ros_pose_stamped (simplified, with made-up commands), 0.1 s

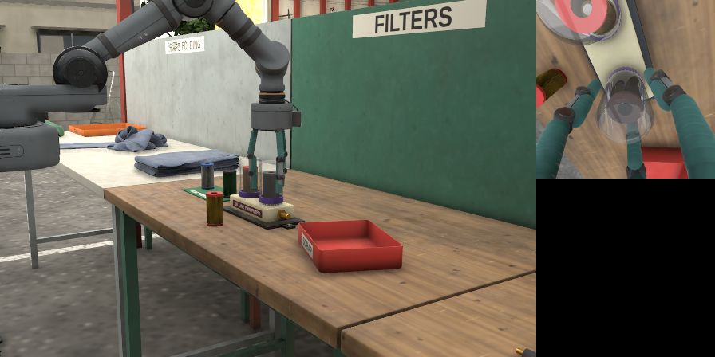R 640 -98 92, 0 1 -100, 92 39 0, 70. Camera -85 -1258 357, 52 84 -18, 85 -53 0
pose: {position: {x: 0.6401, y: -0.0983, z: 0.0919}, orientation: {x: -0.553, y: -0.833, z: -0.002, w: 0.003}}
gripper: {position: 0.0697}

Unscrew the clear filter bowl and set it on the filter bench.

pose: {position: {x: 0.6400, y: -0.0981, z: 0.0919}, orientation: {x: -0.551, y: -0.835, z: -0.001, w: 0.003}}
gripper: {position: 0.0456}
